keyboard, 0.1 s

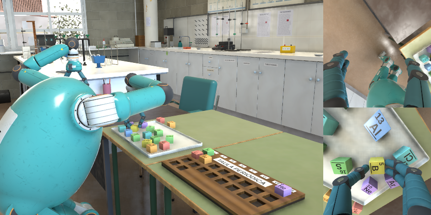R -150 453 1546, 1 100 1, -97 1 26, 35, tips 0 -27 146, 12 26 147, -12 26 147. L -480 273 1693, -1 100 0, 97 1 -25, 126, tips 0 75 145, 12 -74 147, -12 -74 147. Base. Camera 1251, -1 23 97, 100 2 0

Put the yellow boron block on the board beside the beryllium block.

R> x19 thumb 0 -2 0 index 0 2 0 middle 0 2 0
